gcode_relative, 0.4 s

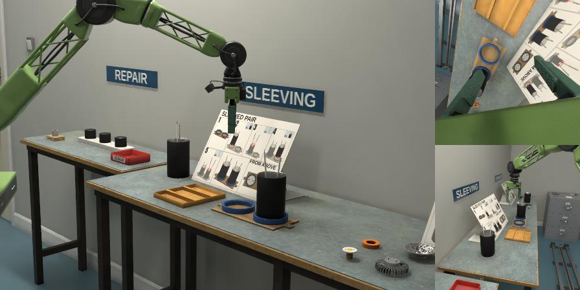R 956 -118 263, 0 0 -100, 20 98 0, 104. Base. Camera 624 -2126 627, 14 97 -21, 99 -14 1

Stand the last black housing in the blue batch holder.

G91 G1 X-36.5 Y87.2 Z-2.2
